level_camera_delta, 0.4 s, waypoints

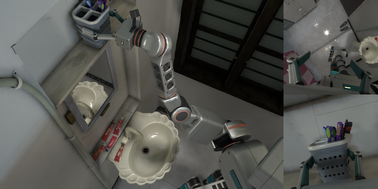R -188 641 688, -88 0 47, 47 0 88, 108. L 198 1007 -217, 0 100 0, -29 0 96, 144. Camera 2472, -2 87 50, 100 2 0

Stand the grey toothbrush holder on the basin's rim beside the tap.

R500492500500500500492
